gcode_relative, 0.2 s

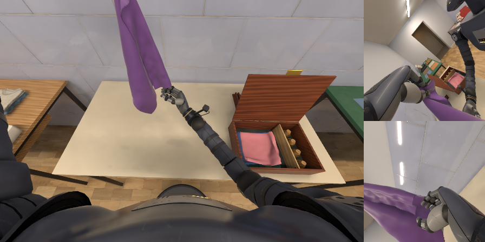R 554 81 279, 6 90 42, 100 -7 0, 31, tips 15 24 124, 21 70 125, 4 70 125, -13 71 122, -28 73 110. L 540 145 654, 4 -45 -89, 33 85 -42, 0, tips 15 -41 125, 20 -50 125, 5 -50 125, -13 -47 122, -27 -49 110. Base. Head 0 57. Camera 120 1 709, 54 0 -84, 0 -100 0

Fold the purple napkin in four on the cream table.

T1 G91 G1 X1.2 Y7.0 Z9.6 A0.4 B0.0 C-0.1 S32.0
T1 M100 (middle) 0.0 1.2 0.0
